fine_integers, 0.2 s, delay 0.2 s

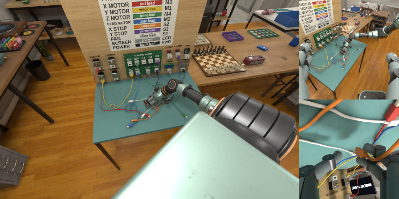R 513 -414 51, 55 40 -73, -40 90 20, 29, tips 0 -20 145, 12 33 149, -12 19 146. L 431 127 554, 0 -96 -29, -100 0 0, 126, tips 0 75 145, 12 -74 147, -12 -74 147. Base. Camera 108 -52 746, 45 -42 -78, -68 -73 0
51343,-41409,5149,-4112,23978,4272,2941,0,-2042,14527,1151,3270,14868,-1152,1947,14569,43052,12709,55384,14231,-14205,10524,12610,0,7511,14546,1151,-7406,14655,-1151,-7406,14654,0,0,0

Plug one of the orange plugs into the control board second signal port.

49697,-42104,6463,-670,24127,2975,2533,0,-2022,14523,1152,394,14068,-1152,3882,14891,43022,12702,55392,14235,-14198,10522,12610,0,7515,14544,1152,-7409,14652,-1152,-7410,14652,3,6,3
